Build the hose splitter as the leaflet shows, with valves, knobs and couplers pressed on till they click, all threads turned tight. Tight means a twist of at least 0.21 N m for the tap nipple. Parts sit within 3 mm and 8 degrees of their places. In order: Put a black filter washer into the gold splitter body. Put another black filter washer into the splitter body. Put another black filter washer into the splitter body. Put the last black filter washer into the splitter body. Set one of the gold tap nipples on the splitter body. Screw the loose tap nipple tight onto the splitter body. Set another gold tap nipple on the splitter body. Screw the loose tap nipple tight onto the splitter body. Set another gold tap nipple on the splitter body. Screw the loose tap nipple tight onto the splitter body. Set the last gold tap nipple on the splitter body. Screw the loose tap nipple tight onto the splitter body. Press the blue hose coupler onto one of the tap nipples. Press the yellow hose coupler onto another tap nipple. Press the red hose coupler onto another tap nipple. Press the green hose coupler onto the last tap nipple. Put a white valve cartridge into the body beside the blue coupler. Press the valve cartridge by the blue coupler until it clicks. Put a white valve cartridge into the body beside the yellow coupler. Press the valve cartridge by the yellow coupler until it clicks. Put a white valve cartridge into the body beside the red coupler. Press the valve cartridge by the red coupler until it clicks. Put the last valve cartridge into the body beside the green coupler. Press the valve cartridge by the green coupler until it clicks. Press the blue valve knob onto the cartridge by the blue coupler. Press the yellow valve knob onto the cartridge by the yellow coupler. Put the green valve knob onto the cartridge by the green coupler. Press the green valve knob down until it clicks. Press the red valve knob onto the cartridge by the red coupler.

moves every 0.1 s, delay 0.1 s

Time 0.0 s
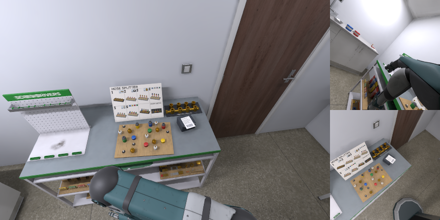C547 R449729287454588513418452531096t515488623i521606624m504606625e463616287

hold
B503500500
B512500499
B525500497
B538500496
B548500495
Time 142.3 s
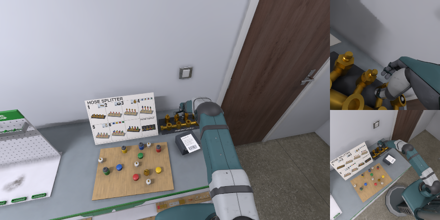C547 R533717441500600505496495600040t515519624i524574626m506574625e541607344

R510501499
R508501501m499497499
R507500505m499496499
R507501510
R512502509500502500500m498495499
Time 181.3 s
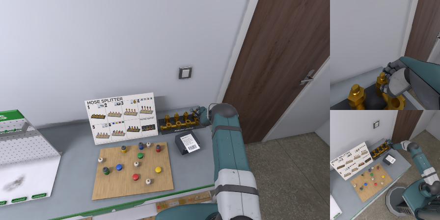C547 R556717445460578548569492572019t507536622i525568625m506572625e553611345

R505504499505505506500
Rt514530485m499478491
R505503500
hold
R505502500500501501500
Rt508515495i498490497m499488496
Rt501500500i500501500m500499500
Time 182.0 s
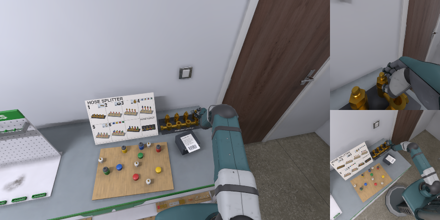C547 R557717445458573554573493568017t504538620i525568625m507573625e554612345

Rt500498500i500502500m500502500
Rt500497500i500505500m500504500
Rt503488501i499508500m500506499
Rt508484503i499509500m500504500
Rt510485503i498507500m500498500
Rt507493502i499499500m500495500
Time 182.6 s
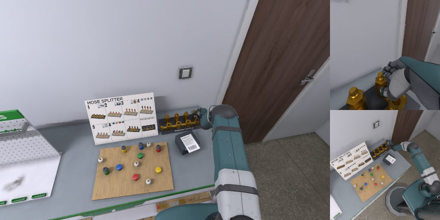C547 R558718445458573554574493567036t507526622i525576625m507579625e554612344

R500500500i499496500
Rt501501501
hold
hold
Rt501500500
R500492500t501499500i500501500m499501500
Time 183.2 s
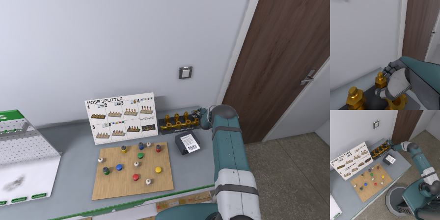C547 R558718445458572554574493567039t514520624i524574625m507574625e554613344

R500479500
R499465499m500501500
R497453498499499499500
R487454493498496497500
R473464484497492494500
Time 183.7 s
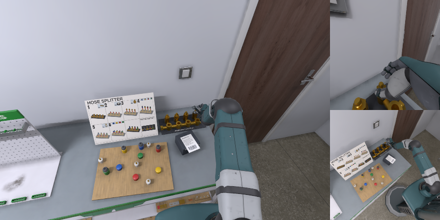C547 R557705444458573554573492567041t515519624i524575625m506575625e554601342

R462480477496489492500
R457495473496487490500
R454505472496485490500
R454508473496485490500
R455508473496485490500
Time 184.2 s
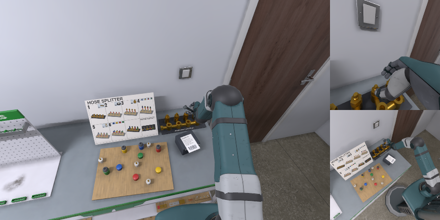C547 R540696432460582542557487581041t515519624i524575625m507575625e546585338

R456508473496485490500
R456508474496485491500
R456508474497485491500
R457507474498484491500
R458507474498484491500
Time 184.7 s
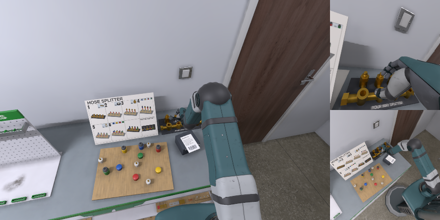C547 R516701417467591525528484595041t515519624i524575625m507575625e533581335

R458507475498484491500
R459508475498484491500
R459507475498484492500
R459507475499484492500
R460507475499484492500
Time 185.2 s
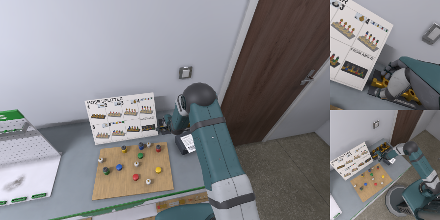C547 R498705405476596515501485599041t515519624i524575625m507575625e524580333

R461507475499484492500
R461507475500484492500
R461507475500484493500
R461507475500484493500
R462506476500484493500
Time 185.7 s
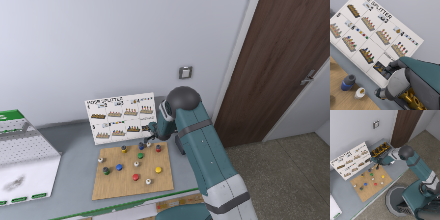C547 R479709392487599509470487595041t515519624i524575625m507575625e513580329

R466506478500485493500
R472505482500488495500
R482503488500492497500
R492501494
R497500498500499500500
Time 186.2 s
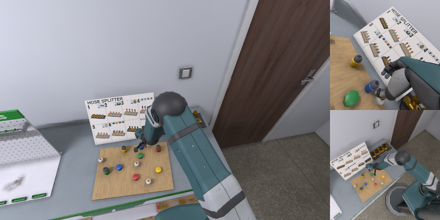C547 R464712382496600507448491585041t515519624i524575625m507575625e504581325

hold
hold
hold
hold
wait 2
R501508500
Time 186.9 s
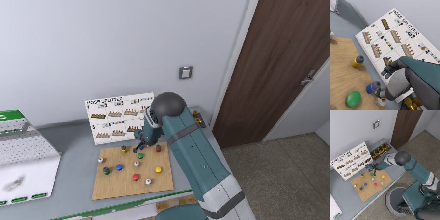C547 R463712382496600507447491585041t515519624i524575625m507575625e503581325

R502517499
R502524499
R501525500
R501522500
R501516500
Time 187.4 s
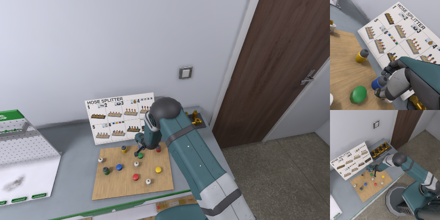C547 R464721382496600507447492585041t515519624i524575625m507575625e502588327

R501508499
hold
R500500500
hold
Rt500505500i500496500m500495500
hold
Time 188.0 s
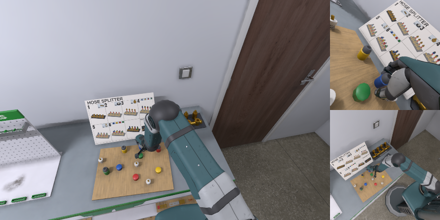C547 R464725382496600507447491585041t515519624i524575625m507575625e501592329

Rt500505500i500496500m500495500
Rt500504500i500496500m500495500
Rt500504500i500496500m500495500
Rt500504500i500496500m500495500
Rt500499500i500496500m499500500
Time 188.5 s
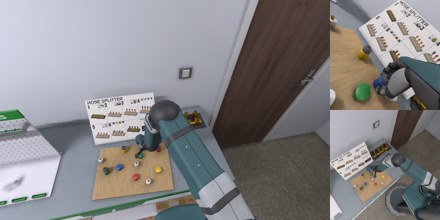C547 R464725382496600507447491585028t515526624i524569625m507568625e501592329

Rt500508498i499497499m500496498
Rt502525492i498490497m499489495
Rt504538484i498484494m499483492
Rt503529489i499487496m499486495
Ri498486496m500486495
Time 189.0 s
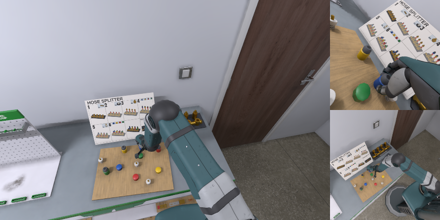C547 R464725382496600507447491585023t515529624i523567625m506566625e501592329

Ri498485496
hold
hold
R500485500
R502470503500501500500
